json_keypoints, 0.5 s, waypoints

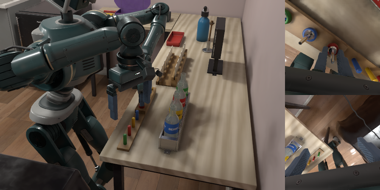R 402 -388 345, 0 0 -100, -50 -86 0, 110. L 303 106 58, 1 0 -100, 41 -91 0, 22. Base. Camera 604 -1051 773, -22 84 -49, 97 26 2
{"right": {"points": [402.2, -388.1, 464.6, 435.1, -332.3, 344.5, 369.8, -444.7, 344.7]}, "left": {"points": [302.6, 105.7, 177.9, 312.0, 86.3, 58.0, 294.9, 124.7, 57.8]}, "base": [0.0, 0.0, 0.000]}

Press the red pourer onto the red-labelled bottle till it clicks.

{"left": {"points": [302.8, 105.8, 177.7, 307.8, 96.4, 57.8, 299.6, 114.8, 57.7]}}
